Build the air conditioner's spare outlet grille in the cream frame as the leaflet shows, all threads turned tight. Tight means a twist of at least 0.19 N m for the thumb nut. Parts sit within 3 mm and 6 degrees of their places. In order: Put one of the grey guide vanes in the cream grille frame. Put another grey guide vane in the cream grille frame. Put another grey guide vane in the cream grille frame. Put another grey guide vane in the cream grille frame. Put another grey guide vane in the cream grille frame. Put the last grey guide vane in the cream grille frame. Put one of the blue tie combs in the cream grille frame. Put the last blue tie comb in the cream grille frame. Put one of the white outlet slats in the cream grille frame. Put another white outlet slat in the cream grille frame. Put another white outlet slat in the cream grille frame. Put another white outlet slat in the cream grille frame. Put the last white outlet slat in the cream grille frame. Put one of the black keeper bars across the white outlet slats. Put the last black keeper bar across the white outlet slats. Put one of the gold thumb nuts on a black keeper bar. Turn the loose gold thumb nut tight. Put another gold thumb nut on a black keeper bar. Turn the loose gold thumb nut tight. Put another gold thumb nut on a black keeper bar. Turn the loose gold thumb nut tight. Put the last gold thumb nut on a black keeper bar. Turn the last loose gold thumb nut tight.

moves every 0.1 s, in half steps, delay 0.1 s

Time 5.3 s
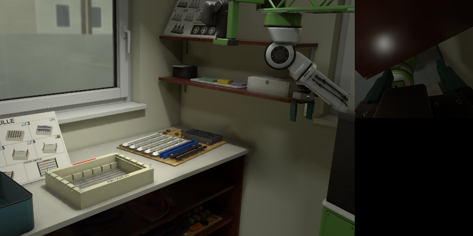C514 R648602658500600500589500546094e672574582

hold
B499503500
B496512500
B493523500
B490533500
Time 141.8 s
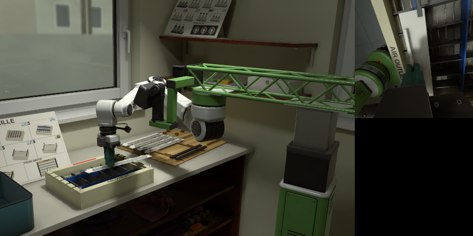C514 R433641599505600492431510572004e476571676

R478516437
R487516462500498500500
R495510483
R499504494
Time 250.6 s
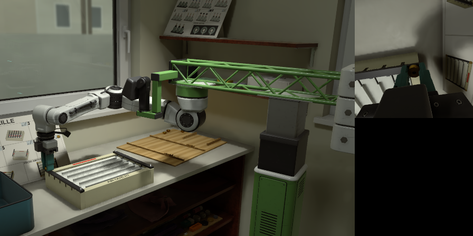C514 R368649605500600500436500576024e429582665

R500500500500614500500e502484497
R500500500500614500500
R500500500500614500500e504480495
R500500500500614500500
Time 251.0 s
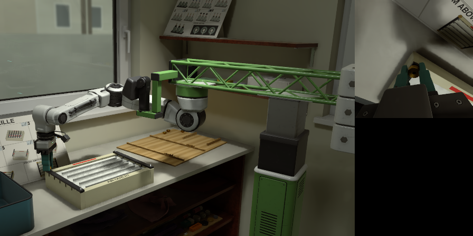C514 R368649605500600500513500599024e429579664

R500500500500614500500e505482497
R500500500500614500500
R500500500500614500500e503480492
R500500500500614500500
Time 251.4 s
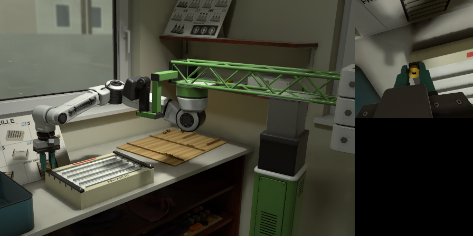C514 R368649605500600500582500557024e430576663

R500500500500612500500e504474488
R500500500500582500500
R500500500502538501500
hold
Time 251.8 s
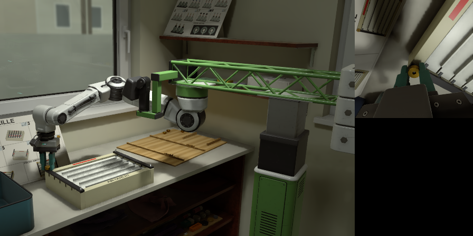C514 R368649605500600500600500497024e430571661

hold
R500500500499498502510
R500500500499498502507
R500500500500500500500
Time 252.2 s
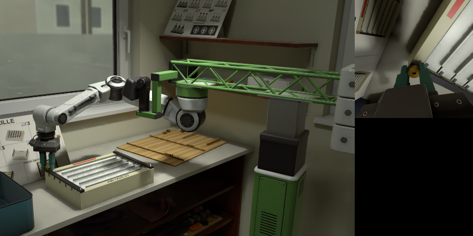C514 R368649605499600500600501494024e430571661

hold
R500500500500498500500
R500498500500466500500
R500498500500422500500
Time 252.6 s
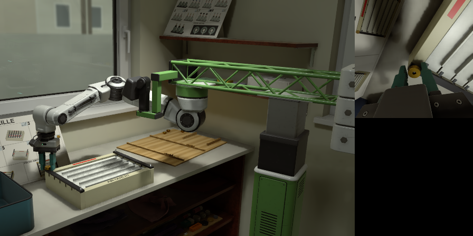C514 R368649605500600500600500496031e430571661

R500500500500396500500e498520512
R500500500500388500500
R501498498500386500500e498516506
R500500500500386500500
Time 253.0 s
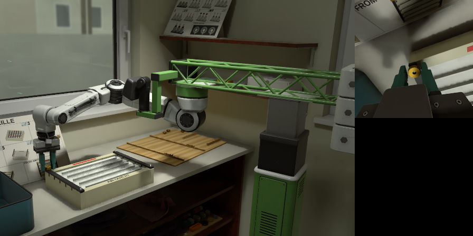C514 R368649605500600500576500565031e430575663

R501500498500386500500e499516507
R502502501500386500500
R500498500500386500500e499514504
R499500502500386500500
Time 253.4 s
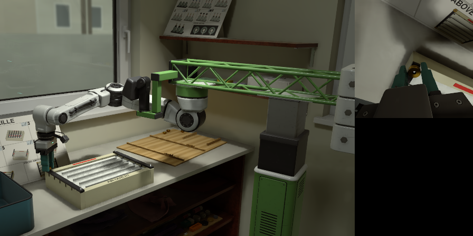C514 R368649605500600499503501600031e429579665

R500498500502386501500e499510502
R502500501502386501500
R501498498500386500500e497512500
R500500500500386500500
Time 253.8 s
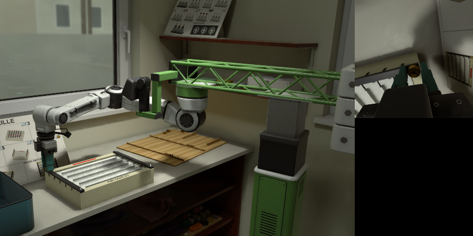C514 R368649605500600500428500570031e429582665

R500498500500386500500e499510502
R500500500500386500500
R500500500500386500500e500510503
R500500500500386500500
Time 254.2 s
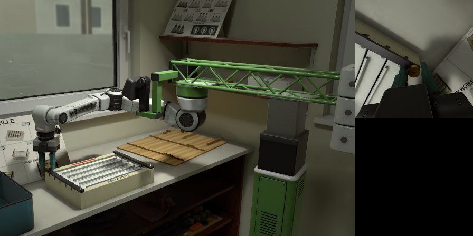C514 R368649605500600500400500494031e428585666

R500498500502386501500e498506499
R501500498500386500500
R501500498500386500500e502508504
R500500500500386500500
